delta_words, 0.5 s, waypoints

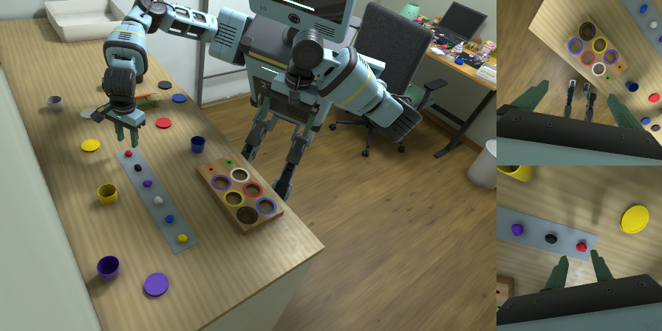R -267 717 779, 0 100 0, -91 0 42, 42. L 182 510 694, 0 100 0, -90 0 43, 110. Base. Camera 791, 11 70 71, 99 -16 0

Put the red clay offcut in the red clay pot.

R left 3 down 54 away 6 tipaway 0 L right 0 B500500500
